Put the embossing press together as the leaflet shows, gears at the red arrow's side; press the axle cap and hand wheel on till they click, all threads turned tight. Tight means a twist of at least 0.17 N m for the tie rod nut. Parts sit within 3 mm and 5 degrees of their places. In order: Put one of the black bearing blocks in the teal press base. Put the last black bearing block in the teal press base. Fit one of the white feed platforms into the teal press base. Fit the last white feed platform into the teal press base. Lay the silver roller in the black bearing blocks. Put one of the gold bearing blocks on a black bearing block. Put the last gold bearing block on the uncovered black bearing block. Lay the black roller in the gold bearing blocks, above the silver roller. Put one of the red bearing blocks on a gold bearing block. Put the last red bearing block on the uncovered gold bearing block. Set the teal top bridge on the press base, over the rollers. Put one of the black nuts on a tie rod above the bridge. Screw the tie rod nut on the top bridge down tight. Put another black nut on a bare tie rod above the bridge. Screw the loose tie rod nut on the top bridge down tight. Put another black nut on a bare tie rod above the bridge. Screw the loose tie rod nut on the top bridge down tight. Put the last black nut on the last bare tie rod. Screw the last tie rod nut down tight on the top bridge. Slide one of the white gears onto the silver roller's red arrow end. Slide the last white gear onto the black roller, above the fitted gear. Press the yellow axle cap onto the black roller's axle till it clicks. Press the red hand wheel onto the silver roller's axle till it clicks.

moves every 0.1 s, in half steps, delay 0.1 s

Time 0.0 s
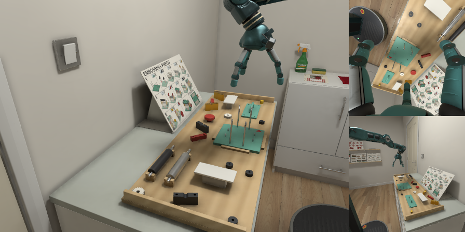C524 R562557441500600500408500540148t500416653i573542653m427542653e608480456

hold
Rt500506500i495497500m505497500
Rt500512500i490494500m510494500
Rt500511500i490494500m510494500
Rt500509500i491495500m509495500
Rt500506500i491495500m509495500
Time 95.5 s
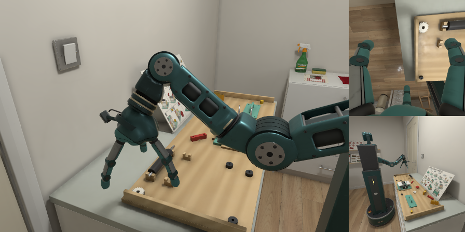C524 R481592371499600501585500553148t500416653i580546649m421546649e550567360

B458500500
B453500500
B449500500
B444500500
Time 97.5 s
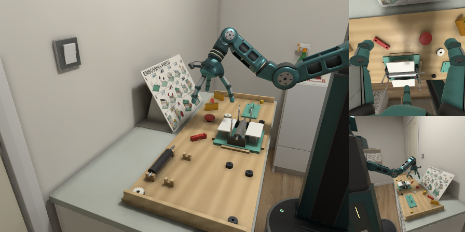C524 R540592497499600500585500553148t500416653i580546649m421546649e608567486

B451500500
B455500500
B460500500
B465500499
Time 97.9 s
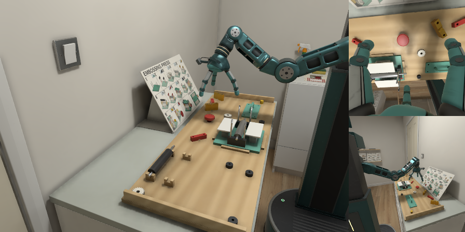C524 R547592514499600500585500553148t500416653i580546649m421546649e615567501

B471500499
B477500500
B484500500
B490500500
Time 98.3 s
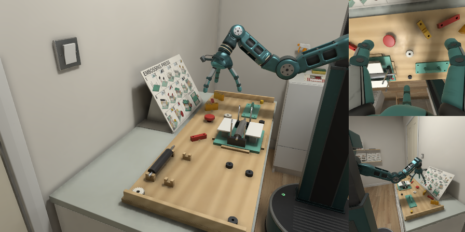C524 R553592526499600500585501553148t500416653i580546649m421546649e621567514

hold
B499500493
B500500480
R502500502 B500500465
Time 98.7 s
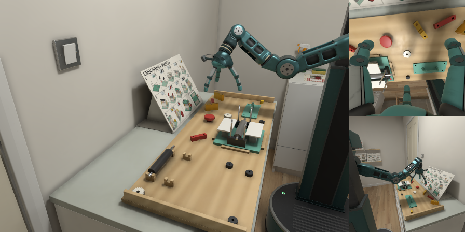C524 R553592528499600501586500551148t500416653i580546649m421546649e622567516

B500500452
R502500504 B500500441
R500500502 B500500433
R500498502 B500500429
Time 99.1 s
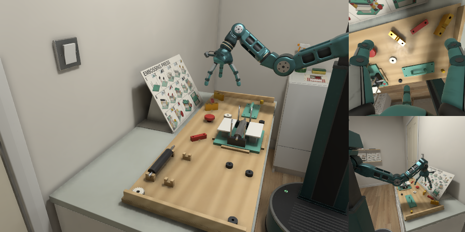C524 R559592552499600501593500537148t500416653i580546649m421546649e624567527

B500500430
B500500433
B500500438
B500500447
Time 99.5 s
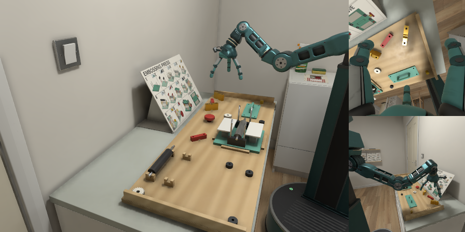C524 R573591584500600501599500515148t500416653i580546649m421546649e632567546

B500500460
R498500496 B500500474
B500500489
R498500496
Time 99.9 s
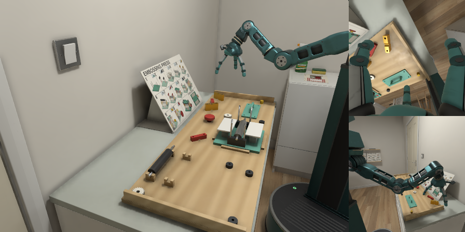C524 R580592594500600501600500506148t500416653i580546649m421546649e636567552

hold
hold
hold
hold
R490510495500492500500t500505499i489494503m511494503
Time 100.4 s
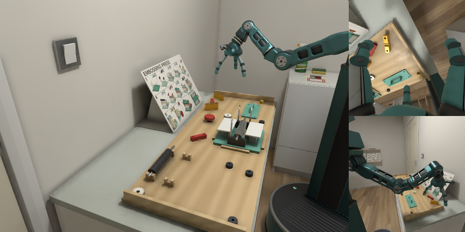C524 R580592594500600501600500506148t500416653i580546649m421546649e635567551

R481522488500482500500t500511499i484491503m516491503
R471534483500476500500t500511500i485491503m516491503
R464540480500470500500t500508500i488493501m513493501
R462544478500468500500t500505500i489494500m511493500
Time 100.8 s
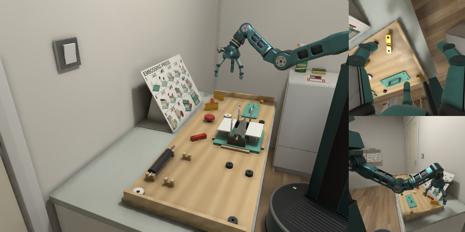C524 R575597591500600501598500520131t500426652i565537652m436537652e633566550

R462544478500468500500t500504500i490494500m511494500
R462542480500468500500t500504500i490494500m511494500
R464540480500468500500t500505500i489494500m511494500
R470534483500474500500t500508500i490494500m511494500
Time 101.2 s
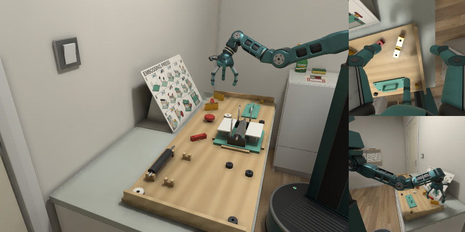C524 R567607586500600500590499544108t500432653i552530652m449529652e628561549

R477526486500480502500t500509500i490494500m511494500
R489514493500488502500t500510500i490494500m511494500
Rt500510500i490494500m510494500
Rt500509500i490494500m504498500
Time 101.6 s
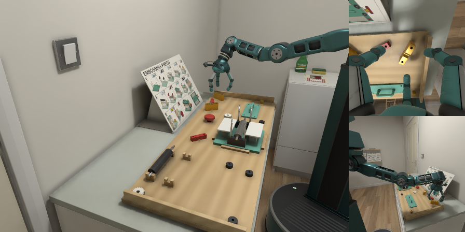C524 R563612584500600500583500555085t500441653i542524652m460523652e626557549

Rt500509500i496497500m504498500
Rt500511500i496498500m503498500
Rt500512500
Rt500503499i495497499m504498499
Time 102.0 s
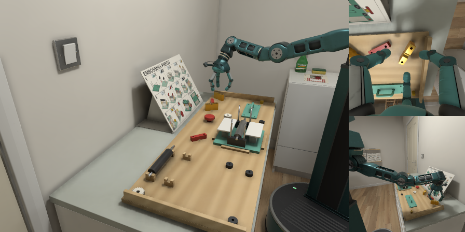C524 R563612584500600500583500555067t500453653i534520653m466520652e626557549

Rt500511497i483490495m517490495
Rt500504500i499500500m501500500
Rt500509499i493496498m507496498
Rt500499501i509505502m492505502
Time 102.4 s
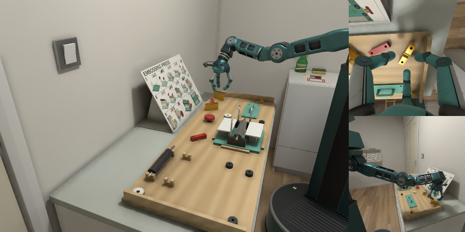C524 R563612584500600500583500555045t500465651i525514651m475514651e626557549

Rt500498501
hold
R500506500m497502501
R500520500
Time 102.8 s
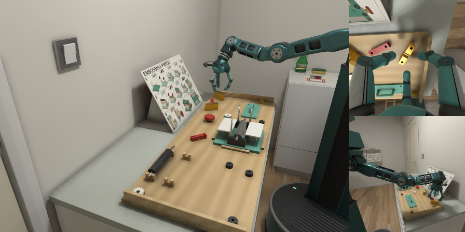C524 R563612584500600500583500555056t500463653i531518652m469518652e626557549

R500532500
R498538500500502500500
R498536500
R500526500
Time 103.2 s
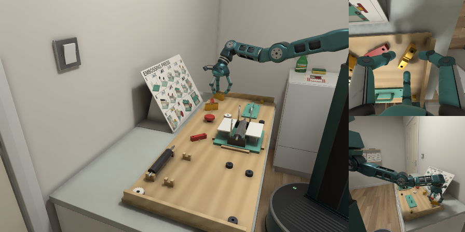C524 R563618584500600500584500555057t500463653i532518652m468518652e626557549

R500514500
R500506500
hold
hold
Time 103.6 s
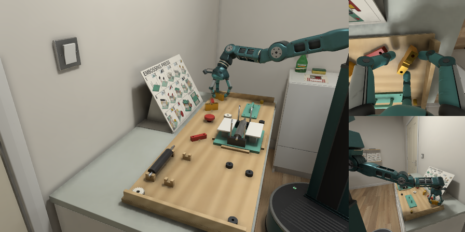C524 R563622584500600500584500554057t500463653i532518652m468518652e626556549

Rt500510500i492495501m508495500
Rt500508503i493496501m508495501
Rt500508503i492495501m508495501
Rt500509502i493496500m507496500
Rt500513499i494497499m509495498
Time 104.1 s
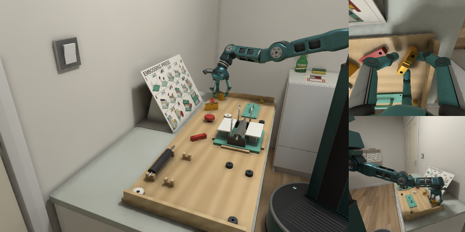C524 R563622584500600500584500554041t500472655i525514653m475514654e626556549

Rt500515498i492495498m511494497
Rt500515496m511494496
Rt500516495i497498499
Rt500518493m505497497
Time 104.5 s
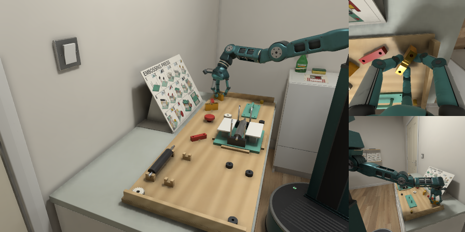C524 R563622584500600500584500554024t500483655i520512653m482511652e626556549

Rt500519492i498499499m503498498
Rt500522489m502499497
Rt500523487i498499498m500500498
R502496500t500525486
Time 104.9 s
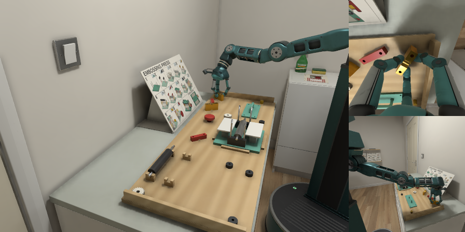C524 R562622584500600500584500554024t500485655i521512653m481511652e626556549

R502486500
R500474500
R500468500
R500468500
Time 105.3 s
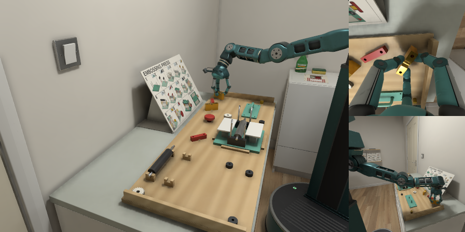C524 R563619584500600500584500554026t500486654i521512652m479512651e626558549

R500478500
hold
hold
R500496498
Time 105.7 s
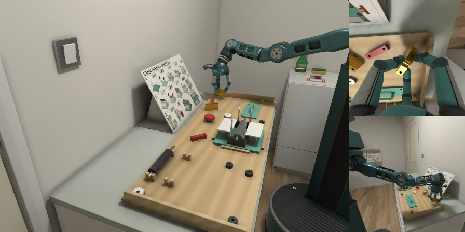C524 R563616584500600500584500554026t500486654i521512652m479512651e626557549

R500488498e498488500
R500474500e498472502
R500458500e498460502
R502448498e500458500
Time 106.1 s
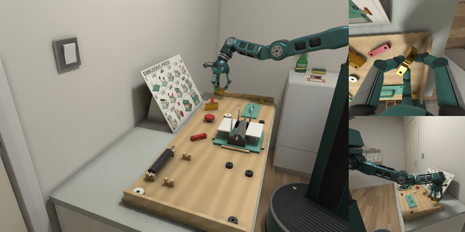C524 R562610584500600500584500554026t500486654i521512652m479512651e626552549

R502444500e500454500
R502448500e500454500
R502452500e500454500
R500456498e498454500
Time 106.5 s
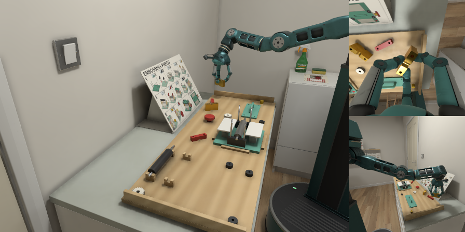C524 R563599584500600500584500554026t500486654i521512652m479512651e626542549

R500460498e498454500
R500468498e498458500
Re500478502
hold
